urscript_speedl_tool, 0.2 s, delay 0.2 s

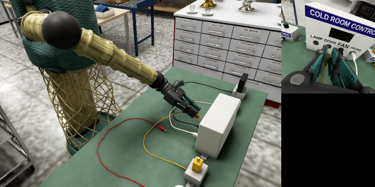R 209 642 693, 73 45 -52, -59 1 -81, 13. Camera 1583, -3 60 80, 100 6 0

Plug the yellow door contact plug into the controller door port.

speedl(in_tool([-0.003, -0.001, 0.008, 0.00, 0.00, 0.00]), a=5)
rq_move(255)
